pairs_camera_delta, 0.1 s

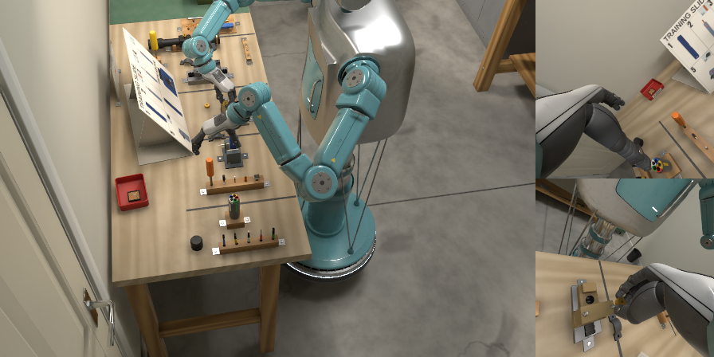R -149 -268 2033, -2 62 79, 79 49 -36, 10, tips 14 35 123, 25 60 125, 6 61 125. L -143 -92 1653, -2 62 78, 99 -12 12, 96, tips 15 12 123, 21 -106 124, 4 -106 125. Base. Camera 2375, 2 -62 -78

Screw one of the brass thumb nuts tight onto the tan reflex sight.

R: position x=+2 y=+10 z=+9 rotation rx=+0.2 ry=-3.0 rz=-3.8 grip=-10 thumb thumb_x=+2 thumb_y=+13 thumb_z=-4 index index_x=-3 index_y=-8 index_z=-3 middle middle_x=+0 middle_y=-7 middle_z=-3 | L: position x=+0 y=+0 z=+0 rotation rx=+0.0 ry=+0.0 rz=+0.0 | base forward=+0 left=+0 turn_left=+0.0
